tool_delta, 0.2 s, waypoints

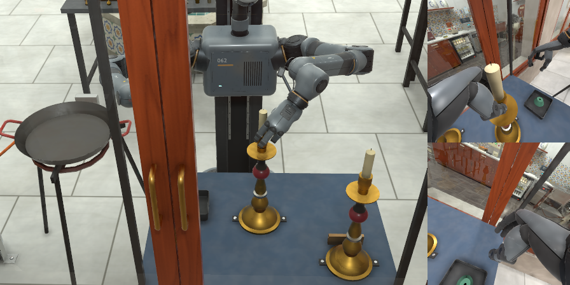R -162 1048 1239, 25 97 -4, -10 -1 -99, 40, tips 17 18 124, 26 75 125, 6 75 125, -13 41 67. L 120 961 1258, -41 89 22, 47 0 88, 27, tips 16 -25 123, 26 -69 124, 6 -70 124, -13 -42 58. Base. Camera 1314, -2 61 79, 100 3 0

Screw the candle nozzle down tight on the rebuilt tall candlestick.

R499500500500500500500t500499500i500501500m500501500r500500499 L502499500481500537485t505468488i499516495m500517494r500500500
